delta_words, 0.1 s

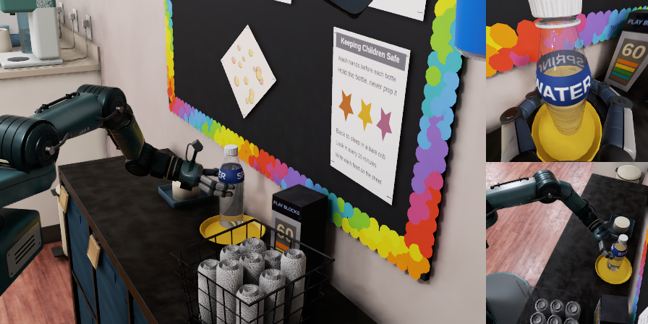R -25 569 1300, 96 26 -4, -4 0 -100, 56, tips 0 -38 122, 10 33 123, -10 32 123. Camera 709, 1 36 93, 100 -1 0

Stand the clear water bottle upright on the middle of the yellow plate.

R right 1 down 1 away 1 ccw 1 close 15t500513498i500489498m500489498
